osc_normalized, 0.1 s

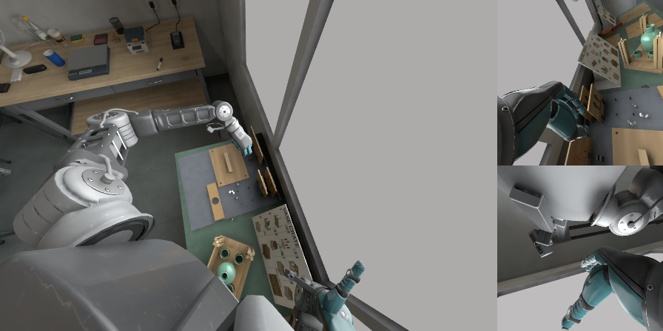R 255 -161 706, 67 20 72, -68 -23 70, 96, tips 15 -12 123, 21 106 124, 4 106 125, -13 107 122. L 429 314 293, 1 -2 -100, -8 100 -2, 21, tips 15 -29 124, 24 -65 125, 7 -65 125, -10 -40 66. Base. Head 45 69. Camera 200 39 1013, 26 26 -93, 71 -71 0

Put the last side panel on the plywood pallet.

[0.000, 0.000, 0.000, 0.000, 0.000, 0.000, -1.00, 0.000, 0.000, 0.000, 0.000, 0.000, 0.000, 0.000, 0.000, 0.000, 0.000, 0.000, 0.000, 0.097, 0.028, -0.044, 0.008, 0.011, 0.179, 0.55, 0.000, 0.000, 0.000, 0.000, 0.000, 0.000, 0.000, 0.000, 0.000, 0.000, 0.000, 0.000, 0.000, 0.000, 0.000, 0.000, 0.000]
